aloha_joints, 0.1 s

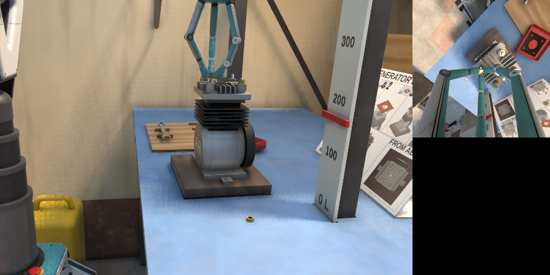R joints 102 50 -85 89 -85 102 -164, 556 -234 1022, 0 0 -100, 92 40 -1, 10, tips 0 -12 199, 10 6 199, -10 5 199. Torso joints 311. Camera 443 -1052 1121, 13 95 -29, 99 -12 5
[1.784, 0.876, -1.483, 1.555, -1.483, 1.777, -2.864, 0.06, 0.000, -0.012, 0.199, 0.010, 0.006, 0.199, -0.010, 0.005, 0.199, 0.311]

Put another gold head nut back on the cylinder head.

[1.781, 0.876, -1.484, 1.558, -1.485, 1.773, -2.861, 0.00, 0.000, -0.010, 0.198, 0.008, 0.004, 0.198, -0.007, 0.004, 0.198, 0.311]
